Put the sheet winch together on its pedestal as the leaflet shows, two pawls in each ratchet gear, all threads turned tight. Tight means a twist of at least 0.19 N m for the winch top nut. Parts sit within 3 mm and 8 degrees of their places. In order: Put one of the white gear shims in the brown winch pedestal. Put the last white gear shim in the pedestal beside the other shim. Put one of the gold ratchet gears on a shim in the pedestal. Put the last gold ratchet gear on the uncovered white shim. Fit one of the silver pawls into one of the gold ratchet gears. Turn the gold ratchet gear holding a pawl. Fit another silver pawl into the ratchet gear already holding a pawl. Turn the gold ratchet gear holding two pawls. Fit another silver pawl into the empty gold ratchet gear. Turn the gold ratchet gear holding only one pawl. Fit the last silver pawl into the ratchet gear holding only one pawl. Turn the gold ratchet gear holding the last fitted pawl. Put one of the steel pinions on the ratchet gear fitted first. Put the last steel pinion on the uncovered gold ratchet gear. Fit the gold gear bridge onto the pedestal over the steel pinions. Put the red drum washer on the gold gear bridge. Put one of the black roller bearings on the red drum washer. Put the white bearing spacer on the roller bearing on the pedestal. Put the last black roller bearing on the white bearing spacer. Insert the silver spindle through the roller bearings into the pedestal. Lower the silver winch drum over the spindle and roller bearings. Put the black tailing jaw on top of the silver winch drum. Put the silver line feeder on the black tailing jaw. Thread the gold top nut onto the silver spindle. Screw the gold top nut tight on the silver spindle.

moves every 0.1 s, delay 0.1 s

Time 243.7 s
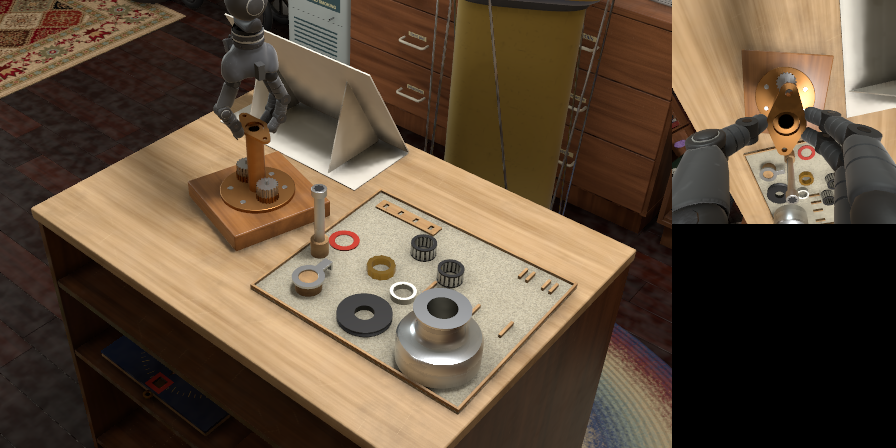C538 R459741632500600500585500553044t500468677i515535679m485535680e415621724

R501501501
R501500502
R501500502
hold
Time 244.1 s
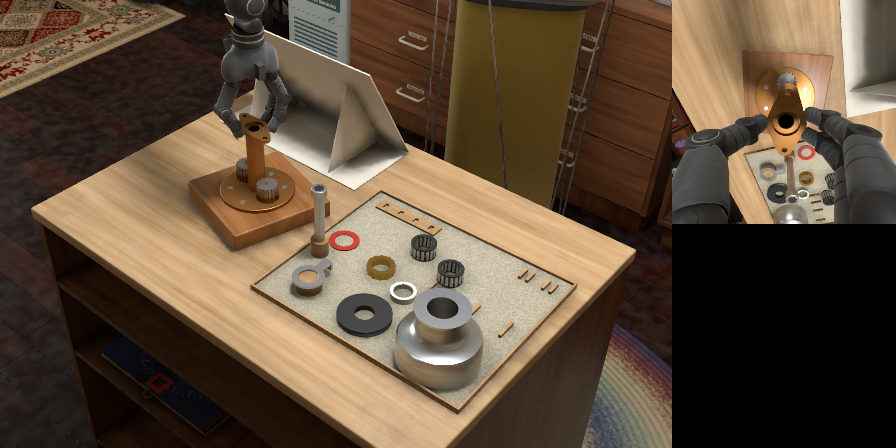C538 R459741633500600500585500553044t500468677i515535679m485535680e414621724

hold
R500501502
R501501502
hold
R502500500
